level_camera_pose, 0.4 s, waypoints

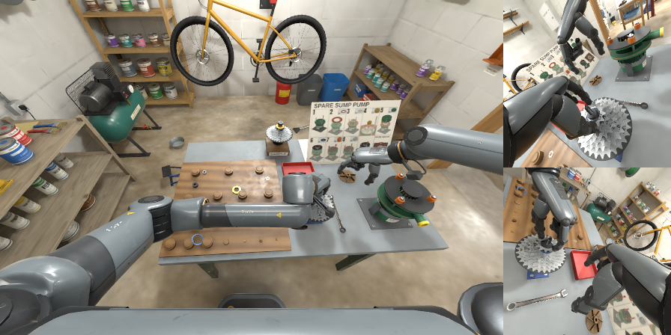R 357 498 377, 1 100 0, -80 1 61, 50, tips 16 1 124, 28 91 125, 6 44 75, -13 40 66. L 228 546 319, 19 98 3, -63 15 -76, 20, tips 15 -23 123, 26 -74 125, 6 -45 64, -14 -43 57. Base. Head 0 50. Camera 706, 0 77 64, 100 0 0
R589625344501600500420501561050t500500500i500500500m500500500r500500500 L557636330519598503437515424020t500500500i500500500m500500500r500500500 B500500500 E500500

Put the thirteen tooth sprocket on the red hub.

Rt500501500 L558637330519598503437515424005t503487497i499510498
